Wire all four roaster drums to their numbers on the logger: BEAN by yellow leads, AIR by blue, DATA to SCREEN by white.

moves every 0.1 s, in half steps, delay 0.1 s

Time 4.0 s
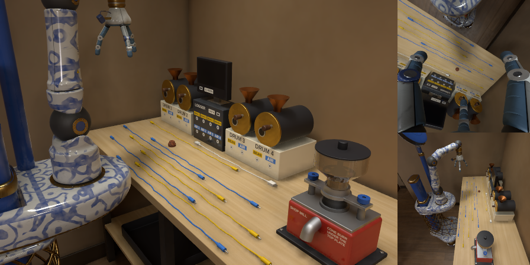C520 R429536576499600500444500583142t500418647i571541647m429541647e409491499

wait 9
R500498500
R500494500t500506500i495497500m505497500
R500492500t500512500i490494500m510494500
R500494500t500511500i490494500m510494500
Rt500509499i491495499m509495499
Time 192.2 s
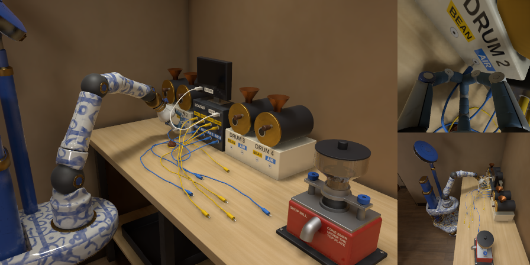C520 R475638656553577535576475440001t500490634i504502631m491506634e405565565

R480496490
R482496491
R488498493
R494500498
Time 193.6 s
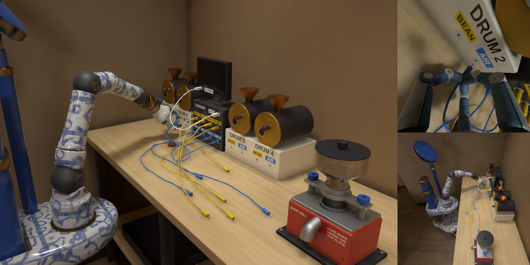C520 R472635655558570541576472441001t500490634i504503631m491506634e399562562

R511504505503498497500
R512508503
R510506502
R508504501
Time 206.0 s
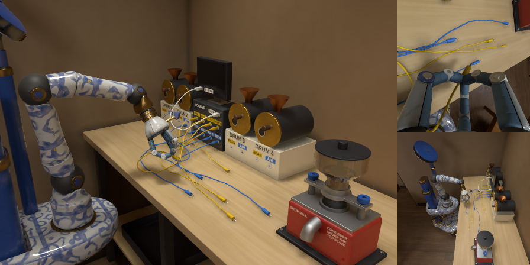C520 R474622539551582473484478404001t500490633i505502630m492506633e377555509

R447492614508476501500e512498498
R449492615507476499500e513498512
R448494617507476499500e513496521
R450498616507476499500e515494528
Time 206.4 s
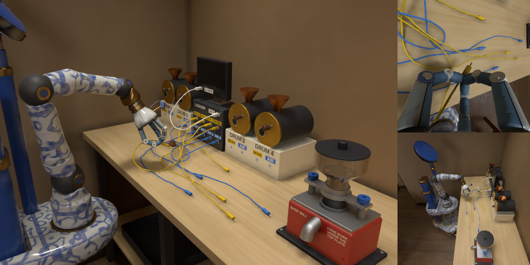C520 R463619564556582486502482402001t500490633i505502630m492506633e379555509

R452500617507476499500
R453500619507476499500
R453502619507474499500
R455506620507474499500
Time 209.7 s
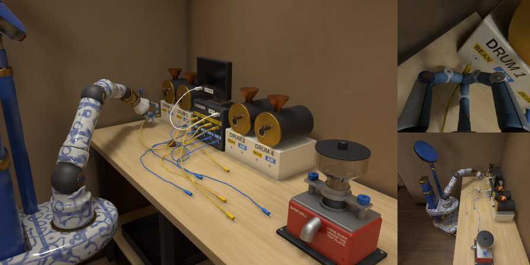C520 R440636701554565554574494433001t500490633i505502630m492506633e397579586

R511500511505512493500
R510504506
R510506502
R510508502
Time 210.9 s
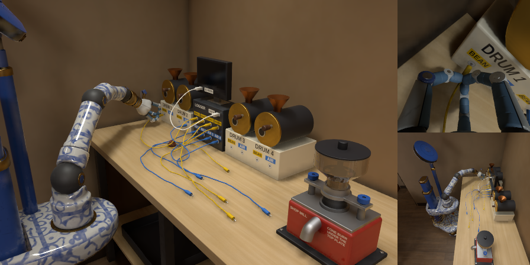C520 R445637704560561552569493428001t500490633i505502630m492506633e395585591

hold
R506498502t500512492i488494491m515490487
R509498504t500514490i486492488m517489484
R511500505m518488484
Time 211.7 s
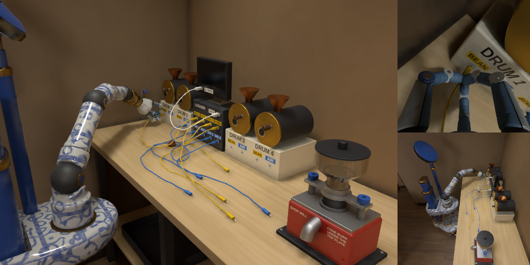C520 R446637705560561552569493428001t500490633i504502630m491506633e396586592

R520500508
hold
hold
hold
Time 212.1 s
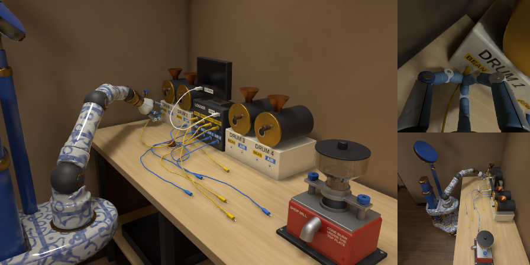C520 R447637705560561552569493428001t500490632i503503629m491507634e397587593

R513502505
R514502508
hold
R516504509
hold
R517504507
hold
hold
R516502509
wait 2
R508502501
R502502496t500513490
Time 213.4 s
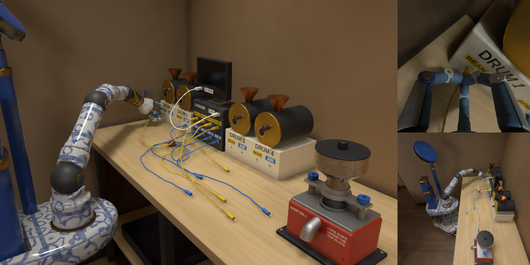C520 R447637705560562552569493428001t500490632i503503629m491507634e397588593

R500502496t500509494i493495494m513491488
Rt500499498i503501500m503497495
Rt500493500i511506503m495501499
Rt500492500i511506503m493502499
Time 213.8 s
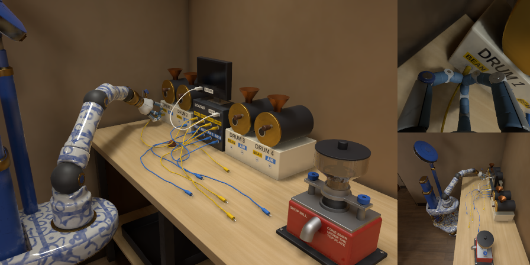C520 R447637705560561552569493428001t500490632i504503630m491507633e397586592

Rt500493501m492503501
Rt500497500m496502500
hold
Rt500501500
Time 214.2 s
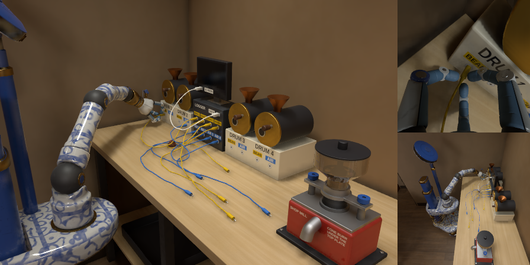C520 R447637705560561552569493428019t500482632i515508633m485509632e396586592

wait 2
R498498499
R493496495t500497500i503502500m498501500
R485488483t500494500i505503500m496503500
R476482469
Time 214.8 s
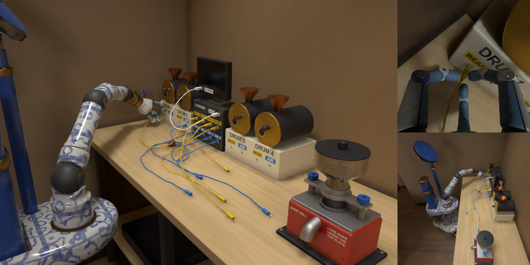C520 R446636704560561552569493428021t500481632i516509633m484509632e396586592

R472476452
R473474439
R479474420
R482474406
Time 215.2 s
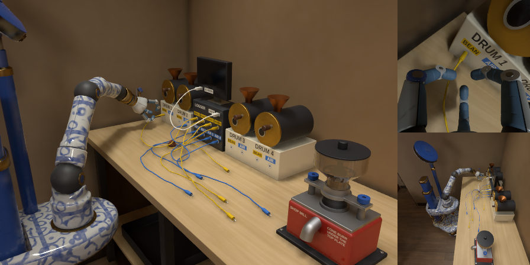C520 R440631692560561552569493428030t500477632i520511633m481512632e392575583

R493474391
R498476383
R505478377
R510480376
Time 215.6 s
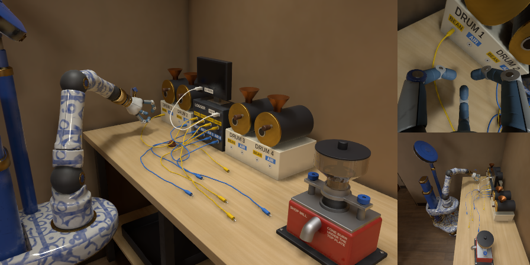C520 R439626668560561553570493428030t500477632i520511633m481512632e388561563

R516482377
R518484378
R518488386497510503500
R519488395498522506500
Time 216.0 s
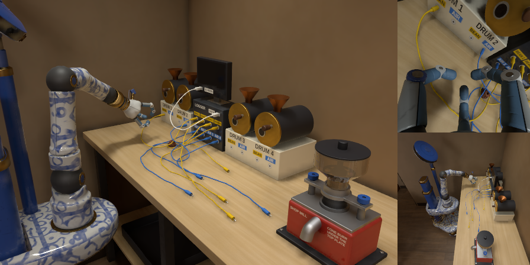C520 R442622642560561552569494428030t500477632i520511633m481512632e387554538

R521488396499534508500
R523488391498542510500
R525490387497548512500
R528490384495550511500
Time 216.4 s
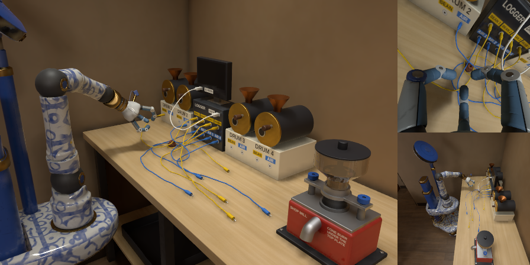C520 R446620621566564539553497415030t500477632i520511633m481512632e385553522

R531492383495550511500e475504466
R533494382495550513500e469504475
R534496384495550513500
R539498384493550512500
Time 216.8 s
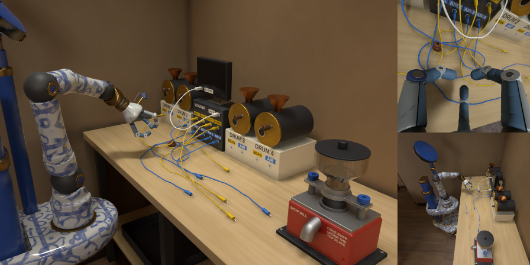C520 R453619592569572509515498401030t500477632i520511633m481512632e381554513

R543500386492552514500
R546502387492552514500
R552506389490550513500
R554510390488548513500
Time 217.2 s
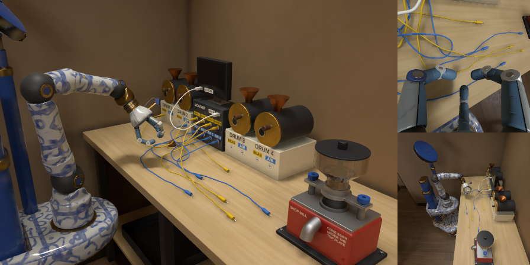C520 R462619566560578482479493402030t500477632i520511633m481512632e379555511

R557514392488548513500
R558518394488548513500
R557524402488544513500
R552526411489542511500
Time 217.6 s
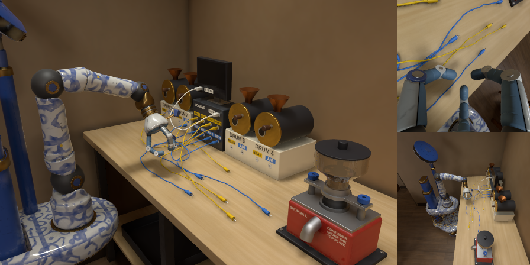C520 R474623542541581458448483416030t500477632i520511633m481512632e383553520

R543530420490536509500
R539534432490532509500
R531536446493528508500
R524536458493522506500
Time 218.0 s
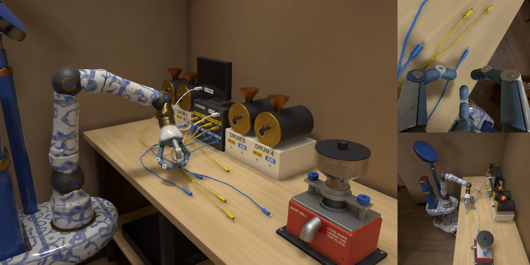C520 R482630525521580444430473434030t500477632i520511633m481512632e395554531

R515532469495512502500
R508526481497504501500
R504516491
hold
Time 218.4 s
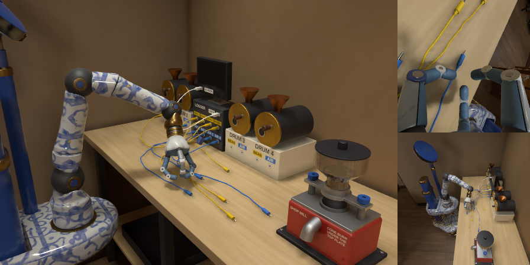C520 R484637519515579440426469441030t500477632i520511633m481512632e402556537

R501502498
hold
hold
hold
R504506495500488500500t500506500i496497500m504497500
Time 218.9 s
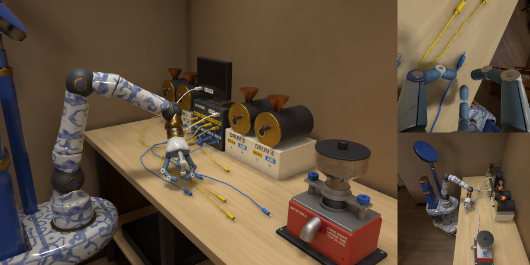C520 R485637519515579440426469441030t500477632i520511633m481512632e403556537

R507514488500474500500
R509518482500466500500i496497500
R509520482500464500500t500503500i496498500m504498500
R509520484500466500500t500500499i497499498m502499499
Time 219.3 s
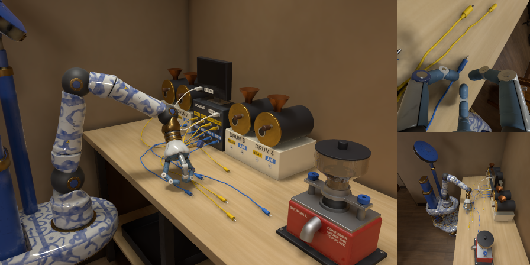C520 R486640517524579443436469429021t500482632i516509633m484509632e400555534

R507518488500470500500t500501500i498499500m501499500
R506518492500482500500i498499499m502499499
R505520493t500503498i495497497m505497497
R503514497t500504501i497498501m503498501
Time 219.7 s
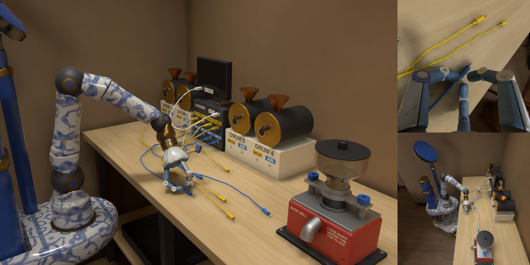C520 R488644514535579449452469418016t500483632i513508632m486508632e397554531

R501506498t500504501i497498501m503498501
R499506497t500503502i498499502m502499502
R499506497500500500500t500504501i496498501m503498501
R501508498t500500499i499500500m500499500
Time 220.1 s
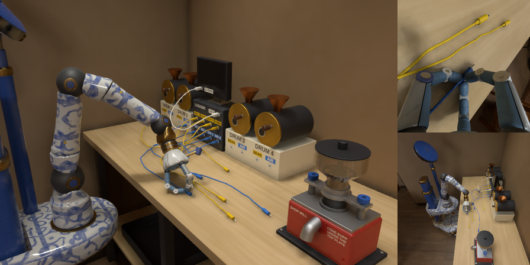C520 R489646514536579450452469418007t500488632i510505633m490506632e398554532

Rt500503497i495497496m504497496
hold
Rt500502499
Rt500502499
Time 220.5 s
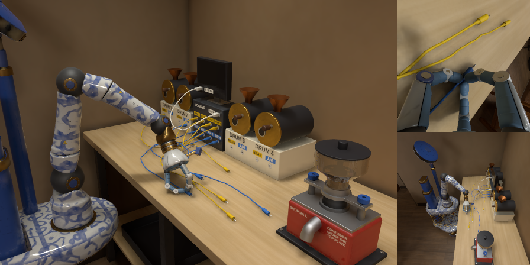C520 R489646514536579450453469417006t500489632i509505631m491507632e398554532

Rt500503498i498499500m504495496
hold
Rt500504497i498499501m506494495
R499504497
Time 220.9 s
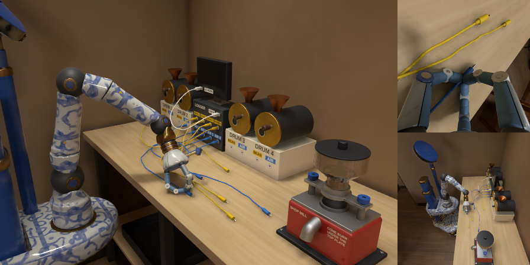C520 R489646514536579450453470417004t500489632i507504629m491507632e398554531

R498492499t500506496i497498500m507493493
R497476501
R494458510500496500500m507493493
R489448521502492501500t500504498i496498498m506496496
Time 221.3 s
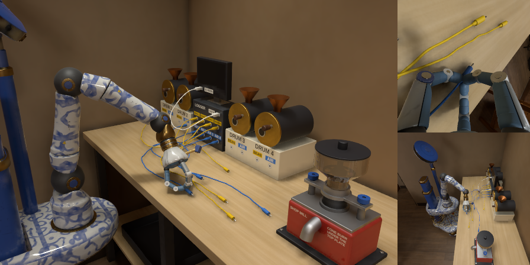C520 R488643514536579450453469417002t500489632i506503630m492506631e396554530

R479446537503486499500
R470446553503482499500t500505497
R460450572504480502500t500506496i495498497m508495494
R454456587504476502500t500507496i494497497m509494494e463502459
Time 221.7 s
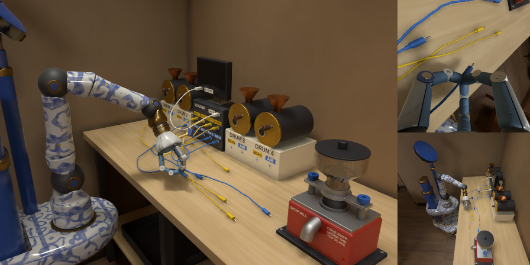C520 R483631524542580456463471412002t500489632i505503629m492506632e387553523

R447462597506474500500i494497496m509494493
R445468603506474500500i493496496
R443474608506472500500t500508495m510493492
R442480610507472499500
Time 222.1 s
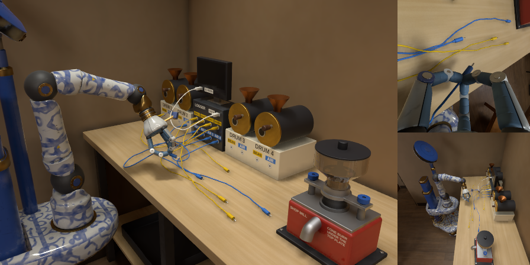C520 R472623546550581469481475405001t500490633i505502630m492506633e380554515

R445484609507472499500
R447488614506472500500
R450492616506472500500
R452496617507472499500
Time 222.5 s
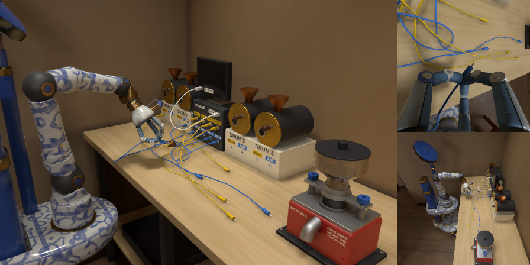C520 R460619571556581483501479402001t500490633i505502630m492506633e379554515

R454498617507472499500
R454500617507472499500
R458504619508472497500
R460506618508470497500
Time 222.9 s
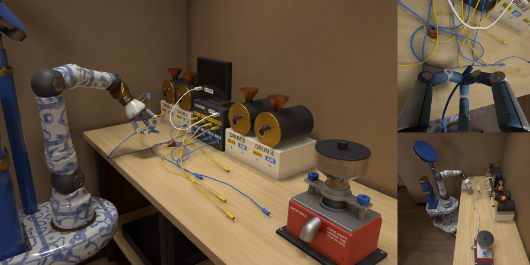C520 R450619596559580498521483404001t500490633i505502630m492506633e382553522

R463510621507470499500
R464512619508472497500
R466514620508472497500
R470516622508472497500
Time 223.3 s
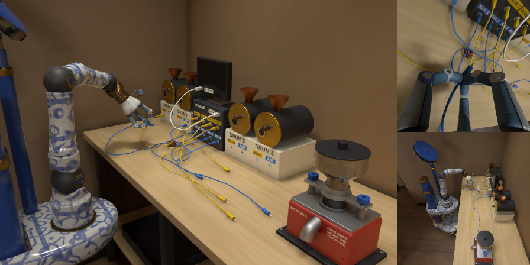C520 R443621619560579512538486409001t500490633i505502630m492506633e386553534

R474518621509470495500
R476520622509470495500e512518572
R480522622509472495500
R489526621509472495500
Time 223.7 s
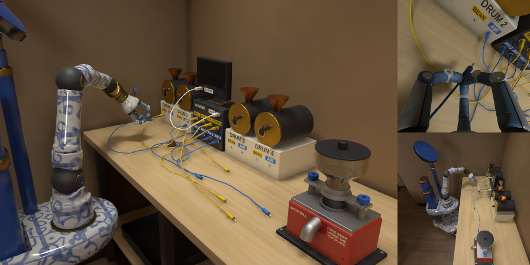C520 R436625649558576530558488419001t500490633i505502630m492506633e390556549

R502528611509472495500
R510528601507476494500
R522528589507478494500
R534528575506480496500
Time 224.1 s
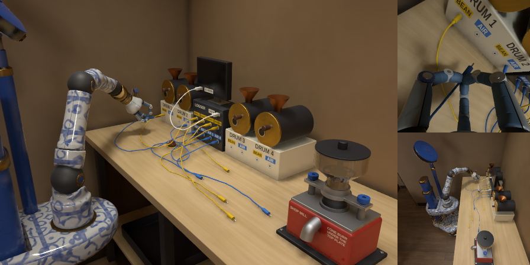C520 R437630673554572544571489431001t500490633i505502630m492506633e394563565

R543524554506482496500
R545524538505486498500
R538518522505492498500
R530514512503496499500
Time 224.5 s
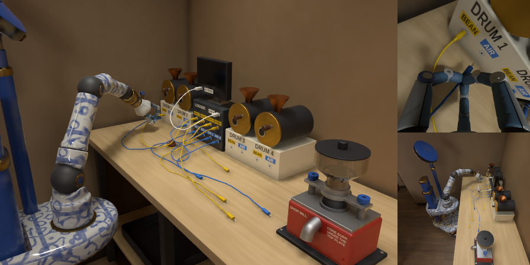C520 R445635684550570552578490439001t500490633i505502630m492506633e399569573

R519506506t500507495i494497496m509494493
R509504504t500506496i496498497m507495494
R502502501
R502500501
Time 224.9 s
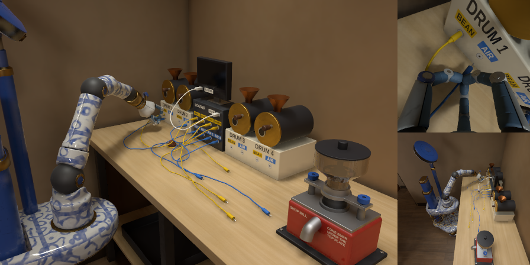C520 R448637685549569553579490439001t500490633i505502630m492506633e401571575

hold
hold
hold
R507498505501502498500
R513496512502504496500
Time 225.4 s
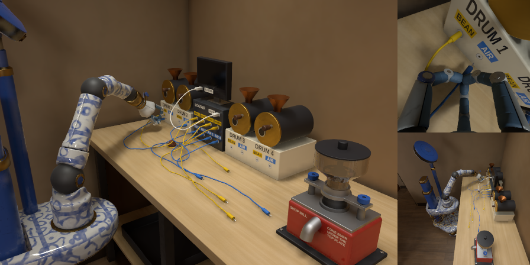C520 R448637685550569553579490439001t500490633i505502630m492506633e401571575

R514494514
R514492512503502497500
R514498508
R511506505
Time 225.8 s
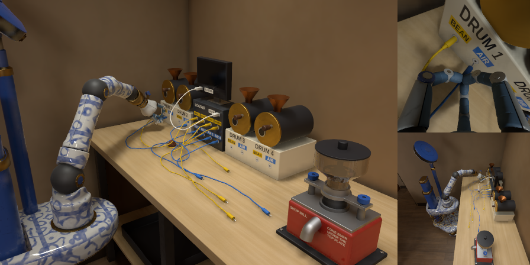C520 R451636688552567553577489437001t500490633i505502630m492506633e402573577

R509506504
R507506503
R507506503
R508504501
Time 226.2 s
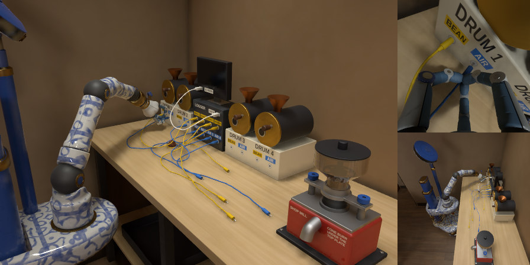C520 R453637689552567553577489437001t500490633i505502630m492506633e403574579

R506500502
R505498504i495497497m508494494
R505498504t500507495i494497496m509494493
Rt500508495i493496496m510493492
